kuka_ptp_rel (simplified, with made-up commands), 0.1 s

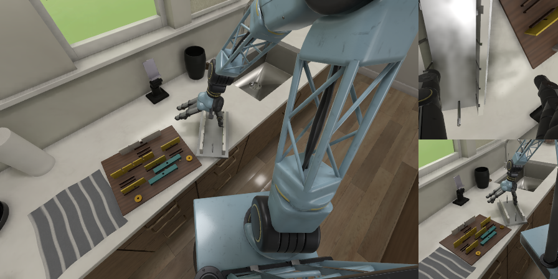R joints 7 18 20 127 15 31 -81, 558 165 1030, 6 25 -97, 15 95 26, 152, tips 0 -92 177, 30 123 158, 0 88 178, -30 124 158. Torso joints 538. Camera 11 196 1676, 55 -6 -83, -11 -99 0

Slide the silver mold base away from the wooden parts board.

PTP_REL {A1 0.11, A2 -0.23, A3 0.05, A4 -0.37, A5 -0.09, A6 0.72, A7 -0.10}
GRIP(140.9)
SET_thumb({thumb_x 0.0, thumb_y 3.8, thumb_z 0.2})
SET_middle({middle_x 0.0, middle_y -3.4, middle_z 0.2})
